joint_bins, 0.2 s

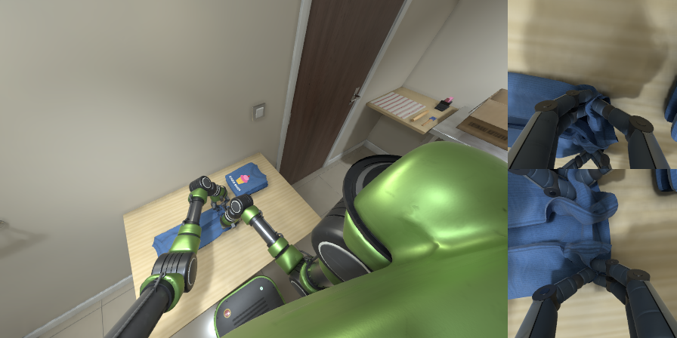R joints -11 -8 105 33 -83 95, 441 -109 878, 17 -8 -98, 2 -100 9, 0, tips 0 -5 141, 12 7 144, -12 6 143. L joints -28 30 55 34 -72 115, 556 -98 878, -9 7 -99, 2 -100 -7, 0, tips 0 7 142, 12 -7 144, -12 -8 144. Torso joints 737. Base. Camera 99 -40 1737, 54 -32 -78, -50 -86 0

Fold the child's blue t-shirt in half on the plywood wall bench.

126 129 127 125 127 130 0 128 129 127 128 127 127 128 127 128 128 129 126 127 127 129 1 128 128 128 128 129 128 128 128 128 128 128 128 128
